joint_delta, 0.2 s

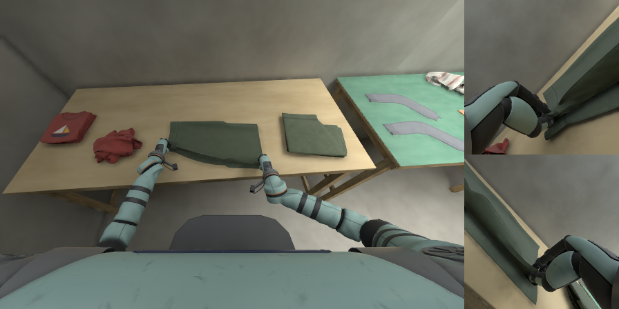R joints 14 34 -59 101 -29 -63 107, 433 -131 27, 54 4 -84, 84 6 54, 2, tips 13 27 104, 18 41 105, 3 43 106. L joints 4 18 -6 86 -8 -21 38, 519 311 27, 54 4 -84, -84 -6 -54, 0, tips 14 -29 103, 18 -41 104, 3 -39 104. Torso joints 339. Base. Head 0 56. Camera 82 0 656, 52 0 -85, 0 -100 0

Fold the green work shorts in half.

R500500500499499500500527t499489500i500520500m500518499 L500500500499500500500528t499512501i500479501m500481501 B500500500 E501500
